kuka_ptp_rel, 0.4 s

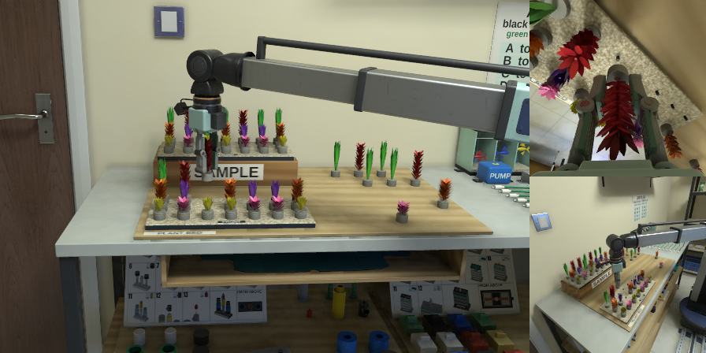R joints 32 94 234 234 0 -93 13, 836 -490 118, 0 0 -100, -70 -71 0, 25. Torso joints 658. Base. Camera 836 690 445, -11 -95 -29, -99 11 3

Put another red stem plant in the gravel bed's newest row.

PTP_REL {A1 -0.01, A2 -2.14, A3 -0.6, A4 -0.6, A5 0.00, A6 2.15, A7 0.01}
GRIP(20.3)
